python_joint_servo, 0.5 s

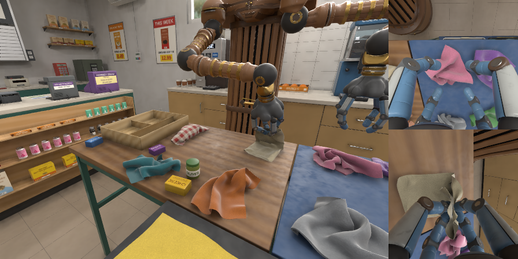R joints -5 66 -91 77 93 -84 -47, 446 259 92, -44 6 -90, -53 79 31, 5, tips 0 -14 175, 12 1 175, 1 11 174, -11 -3 174. L joints 103 93 -114 128 77 -69 -19, 380 557 159, 0 0 -100, -71 71 0, 79, tips 0 49 179, 49 0 179, 0 -49 179, -49 0 179. Torso joints 435. Base. Camera 1256 401 391, -77 -53 -36, -56 83 -2
right.servo_j([-0.090, 1.145, -1.583, 1.339, 1.619, -1.465, -0.813])
right.gripper.move(0.005)
right.move_thumb(0.000, -0.014, 0.175)
right.move_index(0.012, 0.001, 0.175)
right.move_middle(0.001, 0.011, 0.174)
right.move_ring(-0.011, -0.003, 0.174)
left.servo_j([1.800, 1.628, -1.994, 2.228, 1.345, -1.199, -0.329])
left.gripper.move(0.079)
left.move_thumb(0.000, 0.049, 0.179)
left.move_index(0.049, 0.000, 0.179)
left.move_middle(0.000, -0.049, 0.179)
left.move_ring(-0.049, 0.000, 0.179)
torso.move(0.435)
base.move(0.000, 0.000, 0.000)

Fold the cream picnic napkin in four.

right.servo_j([-0.160, 1.096, -1.491, 0.987, 1.771, -1.554, -1.085])
right.gripper.move(0.000)
right.move_thumb(0.000, -0.006, 0.171)
right.move_index(-0.003, 0.000, 0.166)
right.move_middle(0.000, -0.001, 0.167)
right.move_ring(0.002, 0.000, 0.167)
